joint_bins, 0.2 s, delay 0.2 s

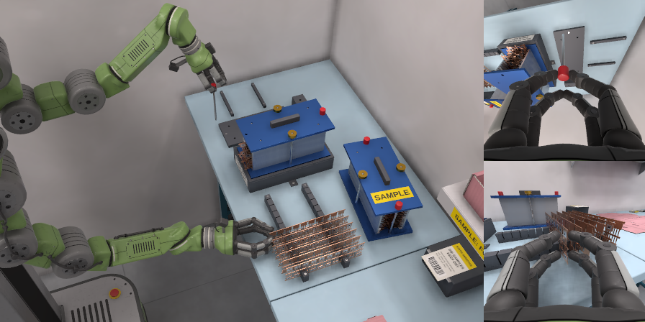R joints -10 -8 29 47 45 43 29, 649 -226 44, 94 -34 1, -34 -94 1, 11, tips 19 -14 147, 18 14 147, -18 14 146, -18 -14 147. L joints 4 9 68 49 142 125 35, 654 211 250, 41 -7 -91, 17 99 0, 12, tips 19 12 146, 18 -16 146, -18 -6 146, -18 4 146. Torso joints 780. Base. Camera 354 -950 1278, 20 62 -76, 94 -33 -3

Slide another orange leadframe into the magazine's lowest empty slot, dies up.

128 128 128 128 128 128 128 3 128 131 128 128 126 128 128 125 128 128 130 128 128 128 128 128 128 128 128 0 128 128 128 128 128 128 128 128 128 128 128 128 128 128 128 128
